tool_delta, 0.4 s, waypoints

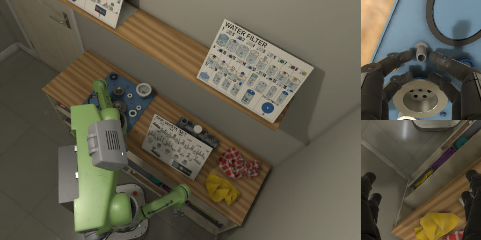R 161 1583 299, 0 100 0, -20 0 98, 126, tips 18 -74 147, 18 74 147, -18 74 147, -18 -74 147. L -332 1722 986, 0 100 0, -2 0 100, 22, tips 18 19 147, 18 -19 147, -18 -20 147, -18 20 147. Base. Camera 1775, 10 88 46, 99 -12 0

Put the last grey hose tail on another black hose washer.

R500500500i500500500m500500500 L500500518500500500478t500491500i500507500m500507500r500493500 B500500500
